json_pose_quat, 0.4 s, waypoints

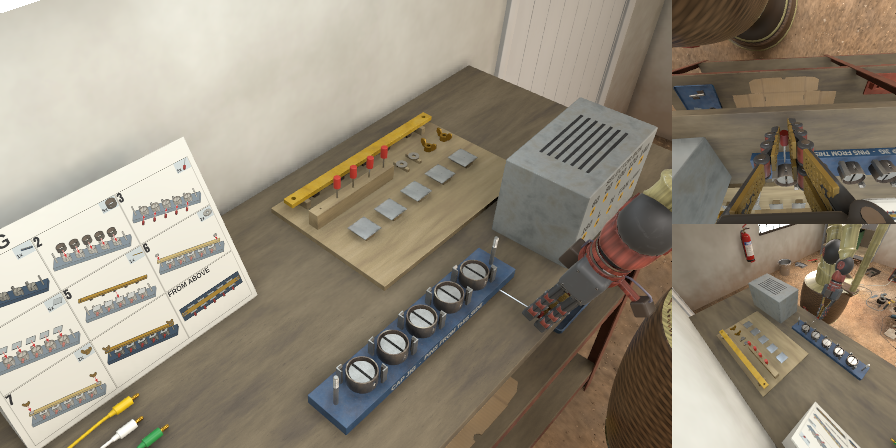R 280 218 894, 35 6 -93, -17 99 0, 12. Base. Camera -99 910 1740, 60 -44 -67, -59 -81 0
{"arm": {"position": [0.280, 0.218, 0.894], "rotation": [0.182, -0.084, 0.979, 0.016], "gripper": 0.012}, "base": [0.000, 0.000, 0.000]}

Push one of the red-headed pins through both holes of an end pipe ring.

{"arm": {"position": [0.289, 0.220, 0.898], "rotation": [0.183, -0.084, 0.979, 0.016], "gripper": 0.007}}
